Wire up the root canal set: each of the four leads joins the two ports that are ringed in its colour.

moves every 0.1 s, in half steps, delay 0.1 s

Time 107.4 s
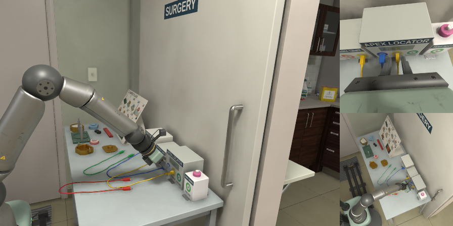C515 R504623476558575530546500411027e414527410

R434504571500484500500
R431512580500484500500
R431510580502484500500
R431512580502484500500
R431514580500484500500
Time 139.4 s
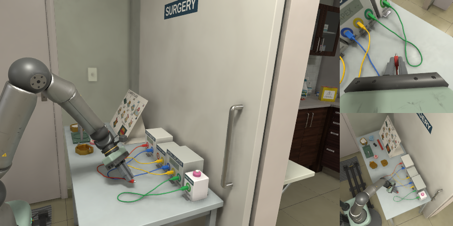C515 R469628461560577481470499405011e404523410

R520472578500462498500
R518486580500464500500e531514505
R520498586500464500500
R520500590500464500500
R519500594502464500500
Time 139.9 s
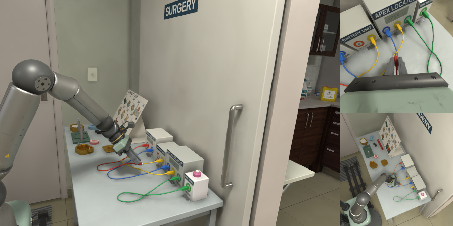C515 R474621482564577502504500400011e409525412

R518500590502464500500
R517502572500466500500
R515506552500472500500
R520514543502480500500
R528524542502488500500
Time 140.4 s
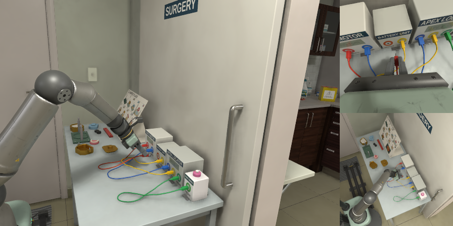C515 R480622505559577523537500407011e422533417

R528526532500492500500
R522522518500492500500
R512512508
hold
R500500500
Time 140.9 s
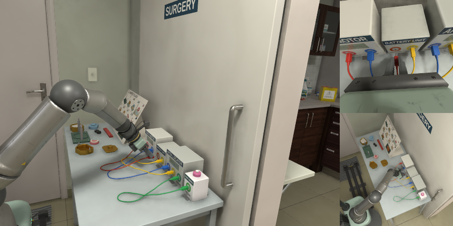C515 R486627511557577527543500410011e428538420

hold
R500500500
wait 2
R507500503
R511500506e512510500
R514500508
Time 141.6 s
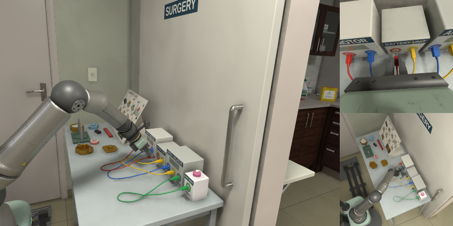C515 R487627512557577527543500410011e429539420

R516500507
R516500509
R518500509
R522500508
R524500510
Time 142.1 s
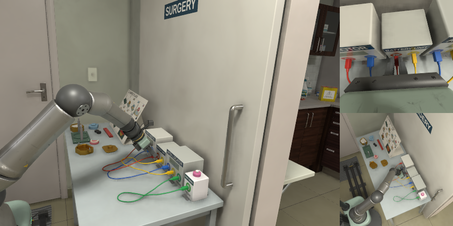C515 R490627514556578527543500410011e432542421

R518498507
hold
R518498507503500495500
hold
R516498507
R509498503
R500498500
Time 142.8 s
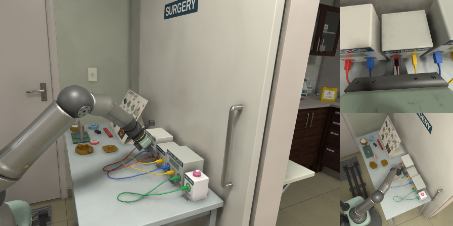C515 R491627514556578527543500410011e432542421

R500498498
hold
R500498498
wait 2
R500498498500500500516
hold
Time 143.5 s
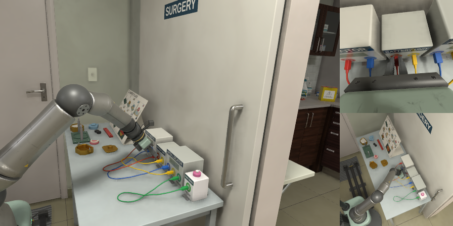C515 R491627514557577528543500410012e431541421

hold
hold
hold
hold
R496492499
R489480496
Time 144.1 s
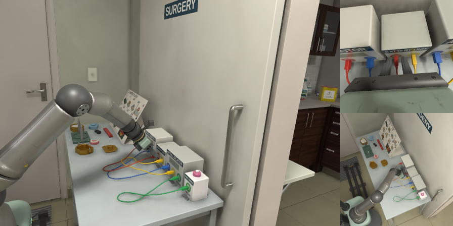C515 R490626513557577528543500410027e430541420

R480462491
R473450487500500500540
R460440481500500500540
R453440476500500500540e454460468
R453446476500500500540e454464470
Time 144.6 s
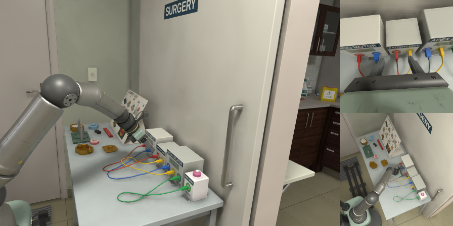C515 R482614510557577528544500410077e423534416

R458456479500500500533e457468475
R467468486
R480482491
R493492497
R498498498
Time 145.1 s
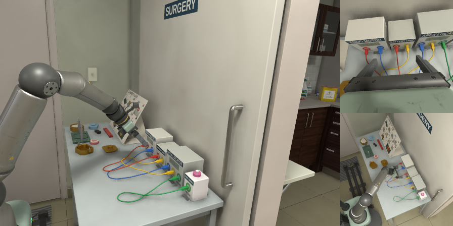C515 R473605506558577528543500410110e412526410

hold
hold
hold
hold
hold
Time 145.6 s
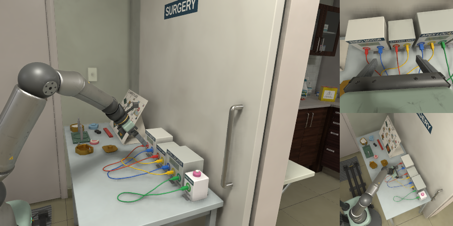C515 R473605506557577528543500410110e412526410

hold
hold
hold
hold
hold
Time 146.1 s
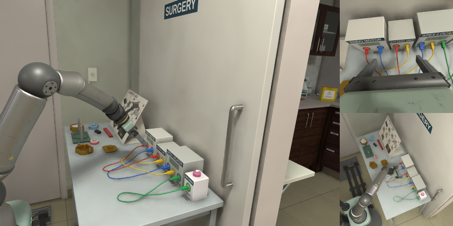C515 R473605506557577528543500410110e412526410

done
